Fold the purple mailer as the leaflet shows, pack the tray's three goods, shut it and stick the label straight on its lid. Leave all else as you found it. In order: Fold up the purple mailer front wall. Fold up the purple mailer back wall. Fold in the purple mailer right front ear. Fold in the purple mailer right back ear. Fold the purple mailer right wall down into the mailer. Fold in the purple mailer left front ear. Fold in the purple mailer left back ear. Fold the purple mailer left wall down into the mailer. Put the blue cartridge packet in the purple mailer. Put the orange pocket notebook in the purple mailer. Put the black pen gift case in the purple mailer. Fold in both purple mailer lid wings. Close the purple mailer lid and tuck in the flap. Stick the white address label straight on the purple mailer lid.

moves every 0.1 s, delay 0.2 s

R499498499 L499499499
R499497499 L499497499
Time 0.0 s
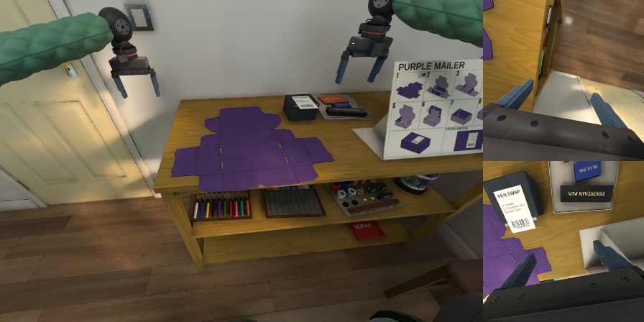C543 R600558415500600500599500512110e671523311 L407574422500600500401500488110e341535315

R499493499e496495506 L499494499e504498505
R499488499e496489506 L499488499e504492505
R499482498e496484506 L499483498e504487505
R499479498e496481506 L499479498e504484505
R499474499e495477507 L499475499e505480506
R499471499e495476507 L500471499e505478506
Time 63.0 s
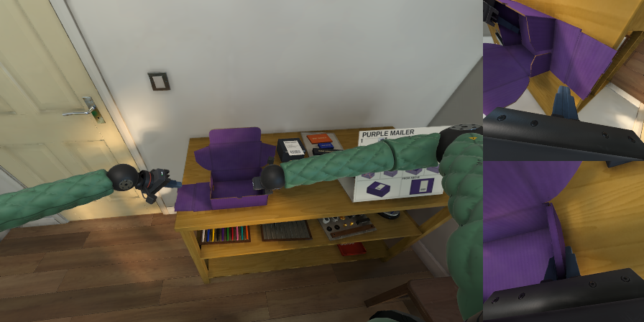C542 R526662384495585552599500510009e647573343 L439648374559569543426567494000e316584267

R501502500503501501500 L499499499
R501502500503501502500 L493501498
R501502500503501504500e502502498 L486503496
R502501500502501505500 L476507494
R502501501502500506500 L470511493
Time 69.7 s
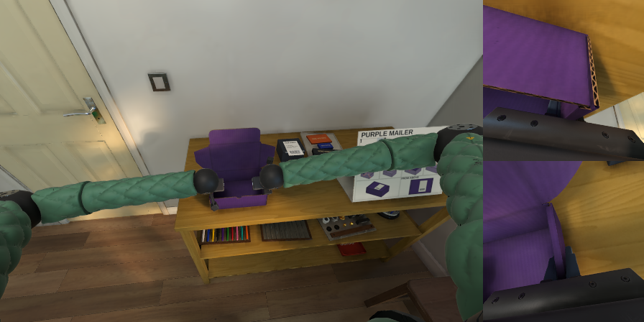C542 R525663385495586551600500510009e646574345 L469662381495585552401500489010e353605316

hold
hold
hold
hold
R503518500505500497504 L496518504506500504510
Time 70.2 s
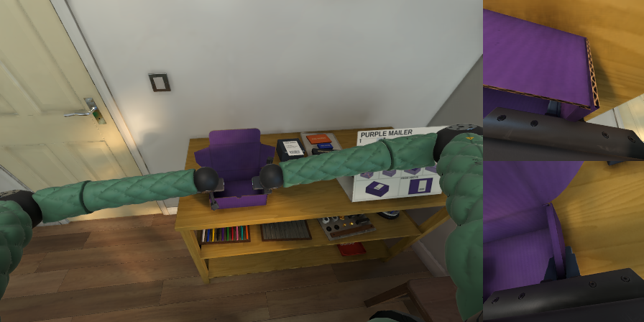C542 R525662386495586551600500510009e645574346 L469663381495587550401500489010e353605317

R505519501505500494511e490509506 L495519504506500507500
R506520501505500493500e489508507 L494520503506500509500
R506519501506500493500e488509507 L493521503505500509500
R505518502507500495500 L495521504506500507500
L496521504507499504500
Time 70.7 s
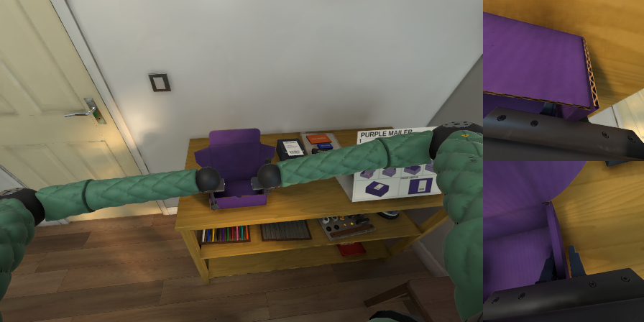C542 R526663386501587550599493510020e642572349 L468663382489587549401493490020e355604319

hold
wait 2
R503517502 L497519504
R501512502508500502500 L498514505508499500500
R500505502507500505500 L500507505508499496500
R499499502507501507500 L501501505508499495500
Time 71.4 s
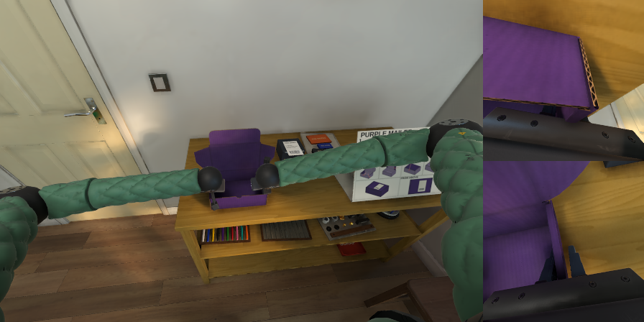C542 R526663386503587549599491510020e642572349 L468663381487587548401490491020e355604319

R498494501506501507500 L501497504508499495500
R499495500505500505500 L500497503507499496500
R500496499 L499498501
hold
hold
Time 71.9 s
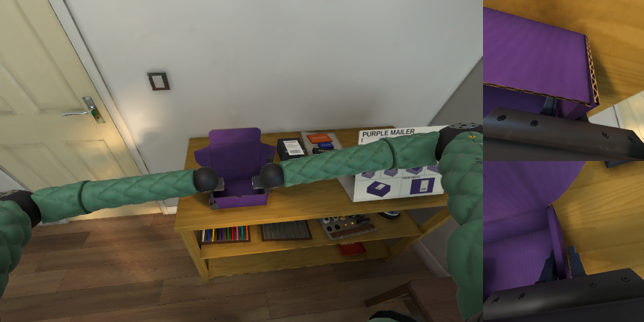C543 R525661384495585552600500509020e646573342 L469661380494585552401500489020e352605313

hold
hold
R499501499
R500502498
hold
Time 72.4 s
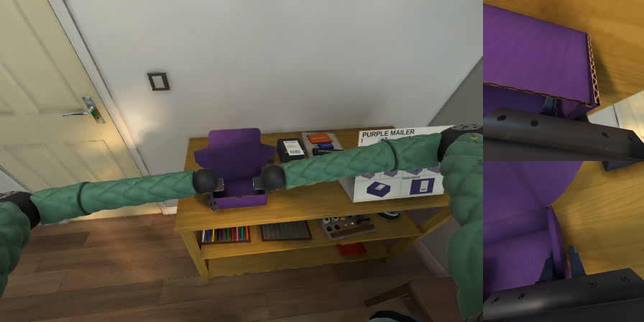C542 R525661384494584554600501509020e647573342 L469661380494584554401500489020e352605313

hold
hold
R499500499500500500497 L500501499501500500497
hold
R499500499501500500497 L500501499501500500497
L499501499501500500497
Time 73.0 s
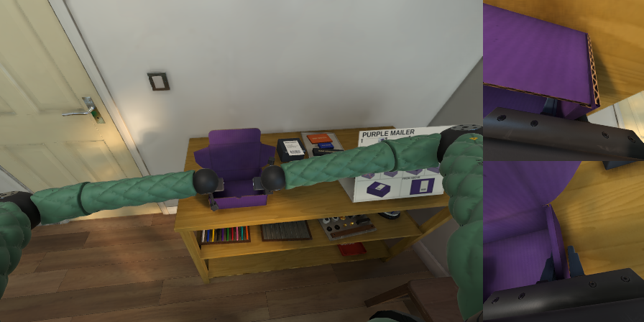C542 R526661383494584553600501509017e647573342 L469661380494584554401500489017e352605313

R500500499501500500497 L499501499501500500497
L499501499501500500497
R500500500500500500497
L499501499501500500497
R501500500501500500497
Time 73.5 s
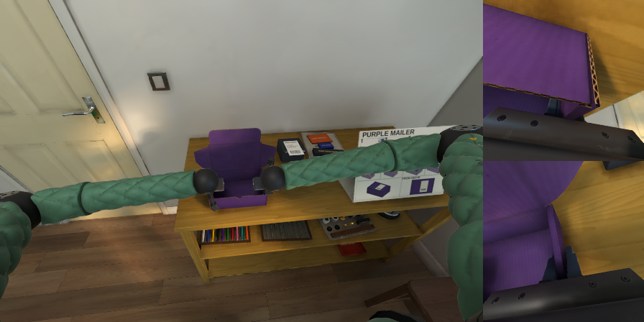C542 R525661383494584554600500510010e647573342 L469661380494584554401500489011e352605314

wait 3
L498501500
R500500502 L497501502
R498500505 L496501506e499497502
R495500511e492499507 L493501511
R492500516e488498510 L490501517
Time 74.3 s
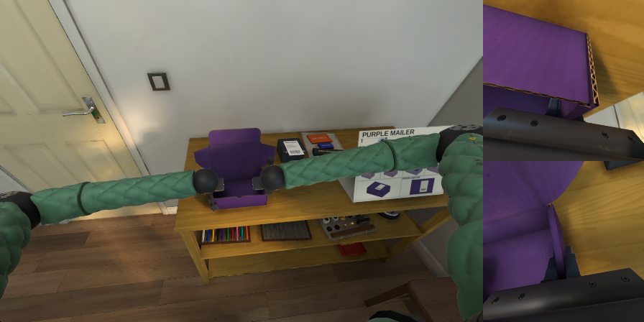C542 R525661384494584554600500510009e646573343 L469661381495584554401500490009e352605314

R490500521e486499511 L487501521
R488500524e484500512 L485501524
R487500527 L484501527
R486500528 L484501528
R487500527 L484501528
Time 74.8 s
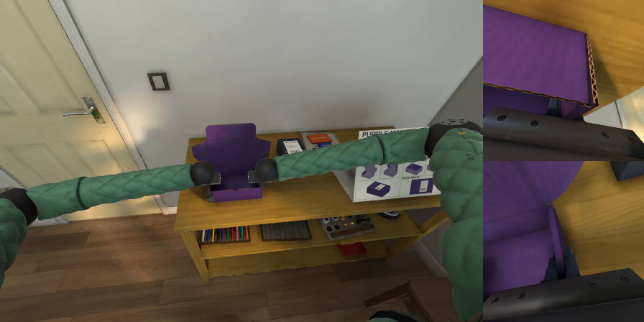C542 R520661395494584554600500510009e640572348 L463661392495584554400500490009e351602314

R487500526 L485501527
R489500523e483501511 L486501523e501496503
R491500519e485500510 L488501519e502496504
R494500514 L491501514
R497500508501500500509 L494501509501499500509
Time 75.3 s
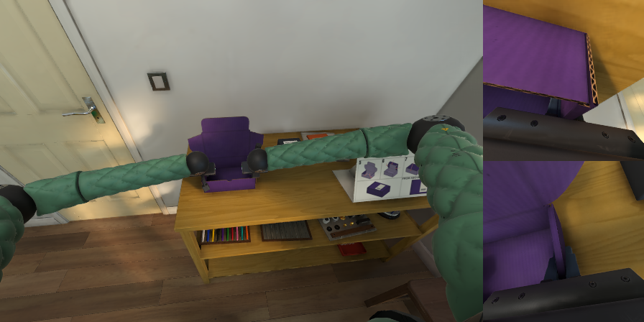C542 R514661407494584553600500510009e634572352 L458661403495584554400500490009e350600314

R498501505 L496501505
R499500504501501500521 L497500503501500500519
R498499505 L499498502
R497495505500500501500 L500493501501501499504
R497482502499500502500 L500478498500501497500
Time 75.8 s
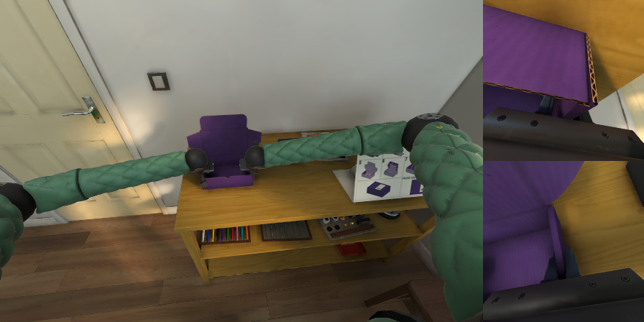C542 R512661410495584554600500509009e631572354 L456661407495584553401500490028e350598315

R499467497498500503530e505485499 L500462494498501496500e493485500
R503458492497500504500e510480496 L499453491495499493500e492480500
R508459490497500504525e514481493 L497453491493496490500e491482498
R516469491497500503500 L494459493490491487500e492487497
R523484493498500501524 L491469495486488485500
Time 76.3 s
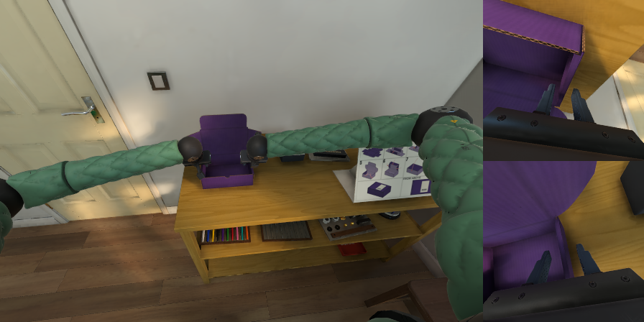C543 R513646409490586550599506510070e637564351 L455644404502587548401509488032e346591313

R528493494 L489472497484486483500
R531496495499500499500 L488473496484486482500
R534497500498500499500e520495484 L489474495484486482500
R539497508497500499500e521492483 L488473495484485482500
R543497517497500499500 L490474497484485482500
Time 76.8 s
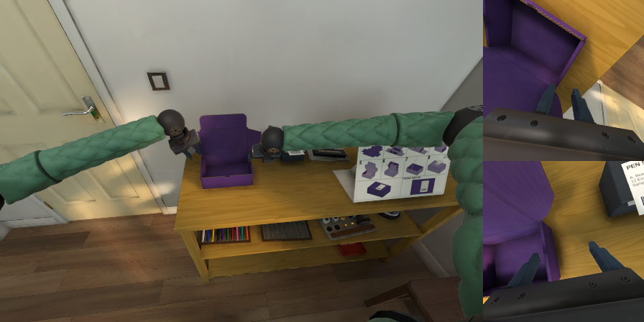C543 R527642406490587547599507509094e649560342 L450629402520594527413530460032e340588308

R547498523497500499500 L491476501484485482500
R548498526496500499500e515496485 L492476504484486482500e500502498
R548498527496500499500e512493488 L493476506484486482504
R547497527496500499500 L494475507484486482500
R548498526496499498500 L494477506484486482500
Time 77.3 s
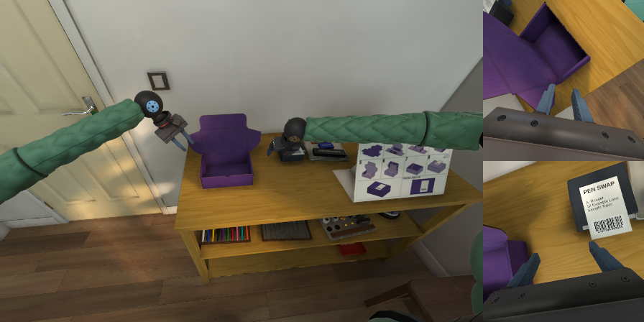C543 R551641418491590542599506509094e660556331 L445617403546589508439538430032e337588305

R548498526496499498500 L494476506484486483500
R548499526496500498500e503498497 L494476506484485482500
R548499526496500499500e500498500 L495476507484485482500
R548499527496500499500e500500500 L496478508484485482500
R547500526496500498500e496502505 L502481513485486483500
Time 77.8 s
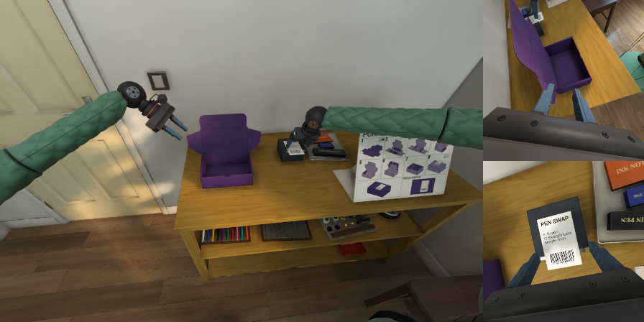C543 R576641433492594534599504510094e665554325 L443605407571571500472528408036e337591302

R548502526496500498500e495503506 L508485517485486482500
R547501527496500498500e493503508 L514489522485486482500
R548501527496500498500e490504512 L516490524485486483500
R548501527496499498500e488505514 L515492519488489487500
R547503526496499498500e486508516 L509495512492492491500
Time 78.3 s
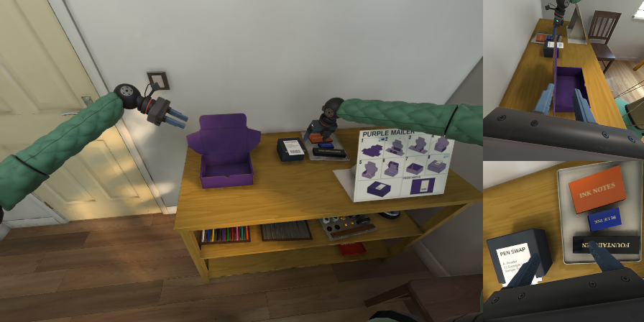C543 R601643447495596527599503510094e665555325 L447598417588547504501505400036e341598305

R544509523495500498500e482509520 L504496505496495495500
R537516519495500498500
R526517515496500498500 L499498499
R516514509497500498500 L499499499
R507508503
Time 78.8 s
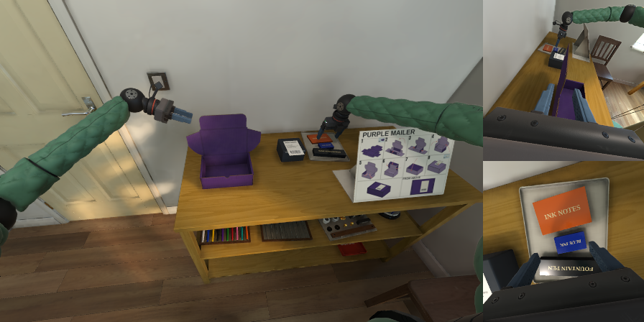C543 R622649458497598518599501511094e660559331 L450597420592540507509497400036e343600305

R502501500
hold
hold
hold
hold
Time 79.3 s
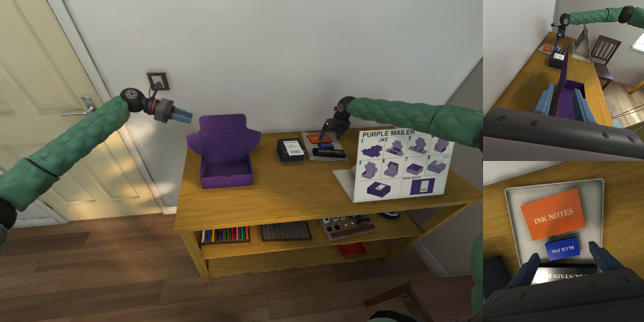C543 R624652459498599517599500511094e659560332 L450597420591540507509497400036e343600305

R499497500 L498499499
hold
hold
hold
hold
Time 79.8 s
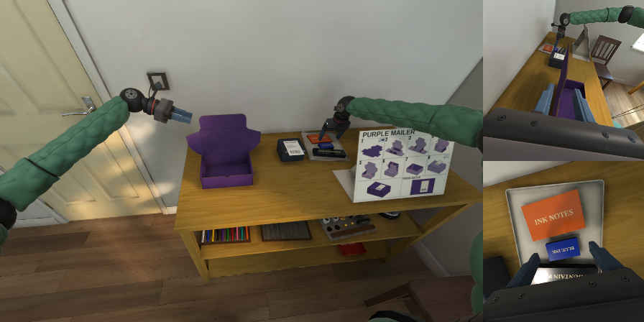C543 R624652460498599517599500511094e658560332 L450597420591540507509497400036e343600305

Re489493511
Re487486514
Re486481515
Re484482515 Le506503506
Re483482516
Re482483516
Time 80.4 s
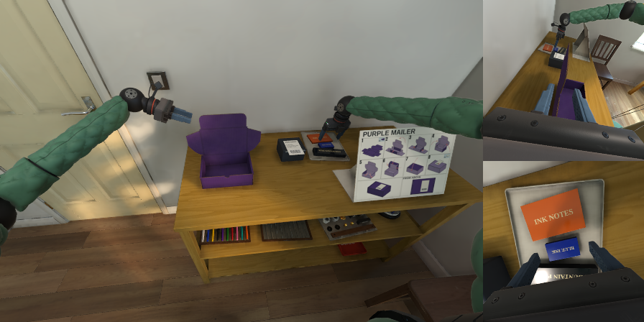C543 R624651460498598517599500511094e656551334 L450597420591540507509497400036e343600305

Re481482516
Re479481517
Re479483516
Re478486517
Re477486517
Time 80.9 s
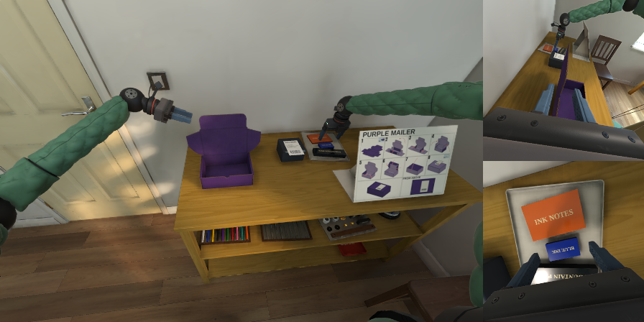C543 R624651460498598517599500511094e652541338 L450597420591540507509497400036e343600305

Re481494515
hold
hold
R500498498499500500497
R499499498497500500500
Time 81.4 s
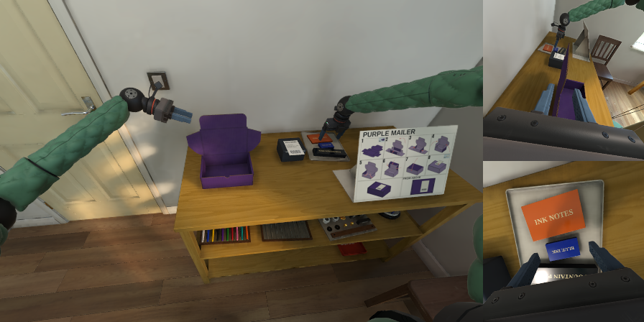C543 R624651460498599517599500511094e647532341 L450597420591540507509497400036e343600305

R498502498494500499500
R498509498491500498500e482528519 L498499499
R498516497489500498500e481537520
R500522496491500499500e484542518
R499522498495500499500e486537513
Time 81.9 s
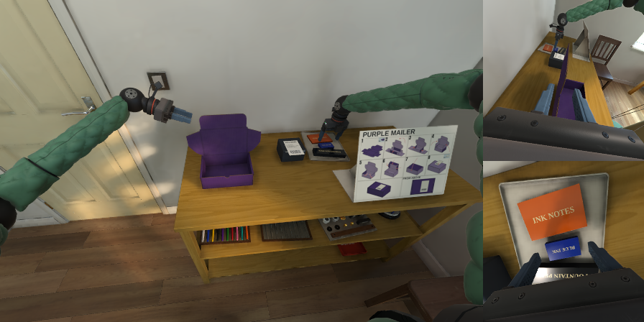C543 R624655459499600505599500511091e644539345 L450597421592540507509497400036e343600305

R500516498498500500500e490531509
R499509498e491523507
Re492516506
hold
hold
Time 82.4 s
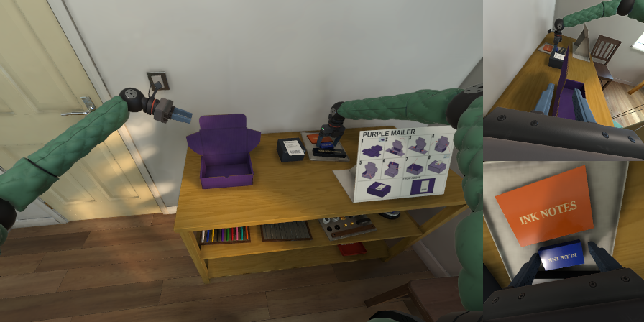C543 R623664459499600500599501511091e643549346 L450597420591540507509497400036e342600305

R500499499500500499497
hold
R499498498500500500497
R499497498500500500497
R499497498500500500497
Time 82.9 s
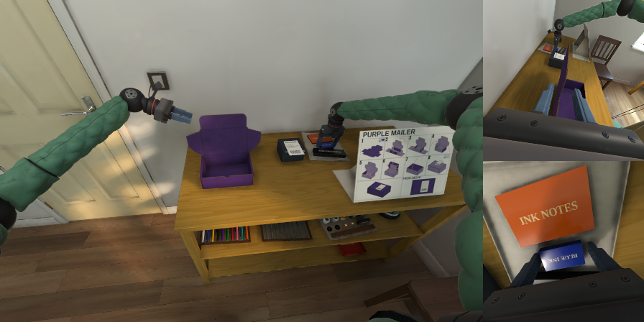C543 R624664459500600500599500511087e643550346 L450597420591540507509497400036e343600305

R500497499500500500497
R500498499500500500497
R499498499500500500497
R499498498501500500497
R499497498501500499497
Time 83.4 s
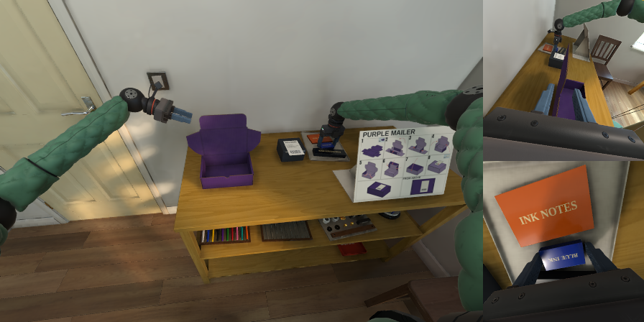C543 R624664459499600500599501511079e643550346 L450597420591540507509497400036e343600305

R500497498500500499497
R499497499500500500497
hold
R500498499500500500497
R500497499
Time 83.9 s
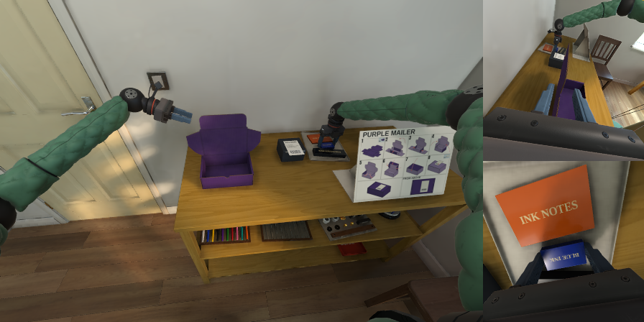C543 R624664459500600500599500511075e643550346 L450597420591540507509497400036e343600305

R499494499500500500497
R499490498e494509505 Le506502506
R499484498e498510502
R500482498e500513501
R500483499e497511503
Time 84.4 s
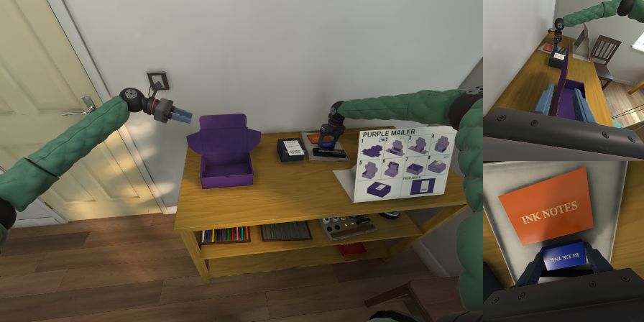C543 R624661459500600500599500511074e645550344 L450597420591540507509497400036e343600305

R499487499e495510504
R499491499e493509506
hold
hold
hold
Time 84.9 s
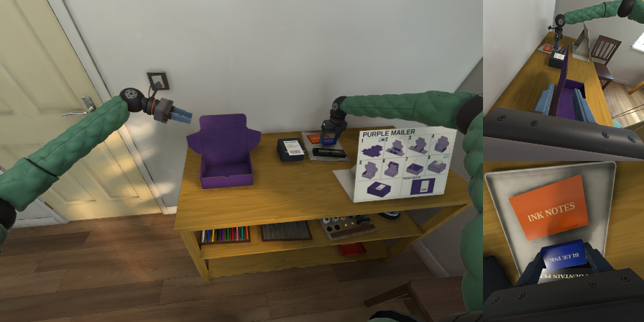C543 R624656459500600500599500511074e647551342 L450597420591540507509497400036e343600305

hold
hold
hold
R499497498
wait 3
R497490497500498500500
R494481493500495500500
R488471486500488500500
R481468479500482500500
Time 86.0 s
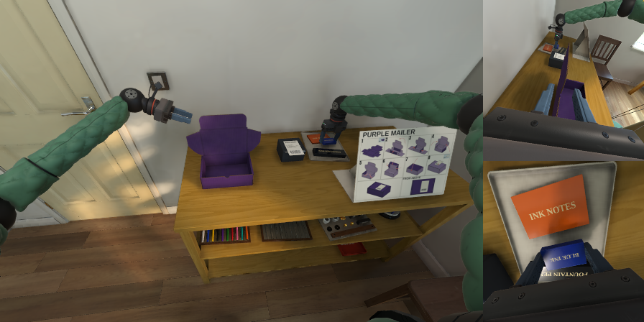C543 R622653458499600500599501514074e649549341 L450597420591540507509497400036e343600305

R472472471500479500500e507488493
R466482465500480499500e506489493
R462490461500481500500e506492493
R460493459500481500500e505496495
R460496458499482500500e503499497
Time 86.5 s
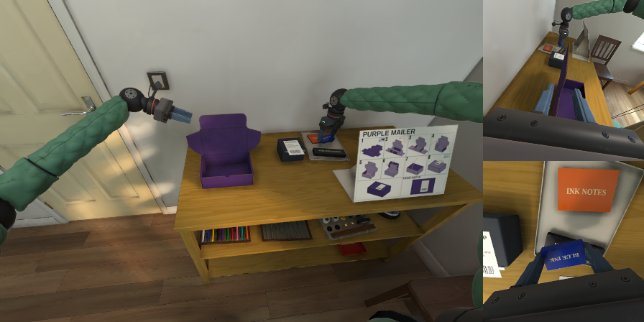C543 R608642443500600501589500546074e657541333 L450596420592540507509497400036e343600305

R460496458499482500500e500498500
R460497458499482500500e500499500
R459496458500482500500e498499502
R459496461500482501500e495499505
R457496465500482501500e490498510
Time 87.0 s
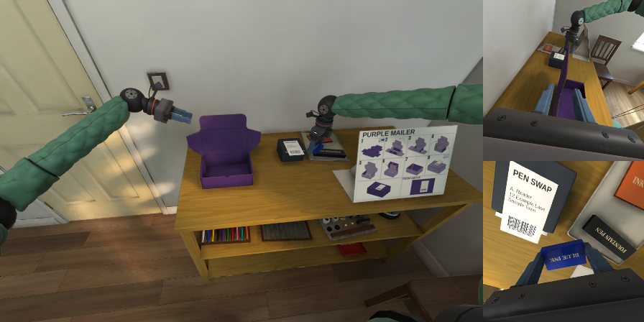C543 R588641422500600500569499572074e661539329 L450597421592540507509497400036e343600305

R451497472499481500500e482498519
R447498481499480500500e475499526
R444498488500480500500e467498532
R444500490500480500500
R443499491500480500500
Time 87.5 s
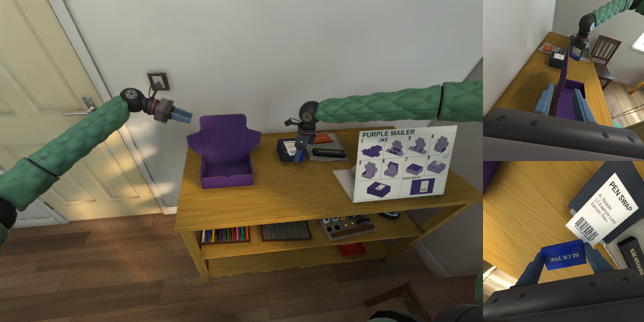C543 R566640411500600500544500590074e657537333 L450597421591540507509497400036e343600306

R443499490500480500500e460503533
R443498491500481500500e458500532
R443499491500481501500e456501531
R443499493500484501500e455505530
R443500494500488500500e451505530
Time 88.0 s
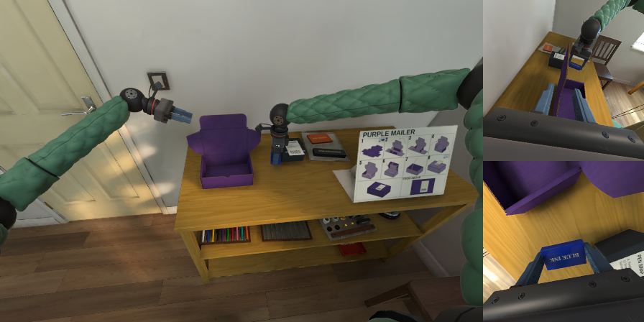C543 R534641406500600500507500600074e637535350 L450597421592540507509497400036e343600305

R443500495500492500500e451505528
R446503496500495500500e453509525
R454511496500496501500e456514522
R462521496e460518519
R479531498e470522514
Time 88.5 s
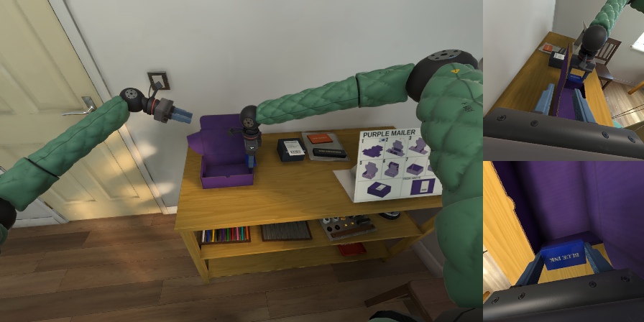C543 R506643404500600499492501600074e615537362 L450597420592540507509497400036e343600305

R489537498501499500500
R498534499
R501529498
R502519499
R501510499500500500514
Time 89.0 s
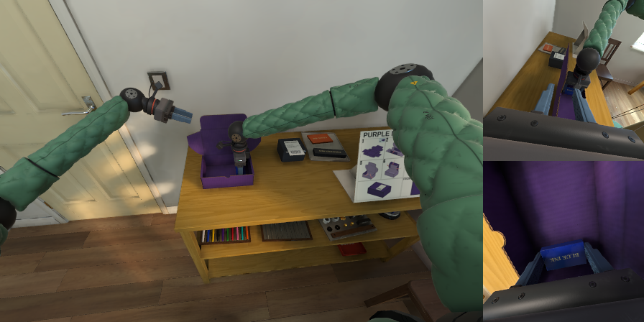C543 R500660404500600500490500600074e606546366 L450597420592540507509497400036e344600305

R501503500
hold
hold
hold
hold
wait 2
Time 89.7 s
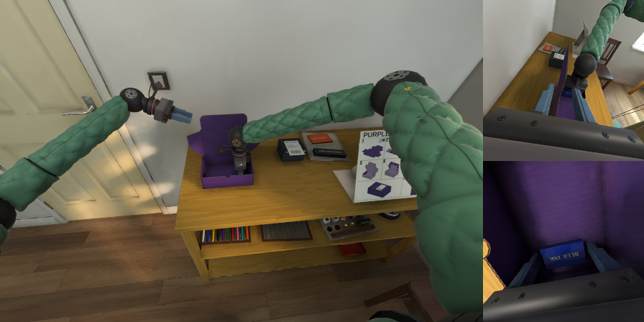C543 R500663404500600500490500600088e606549366 L450597420592540507509497400036e343600305

R502499499
R503500499
hold
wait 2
R500492499
R498484499e496495501
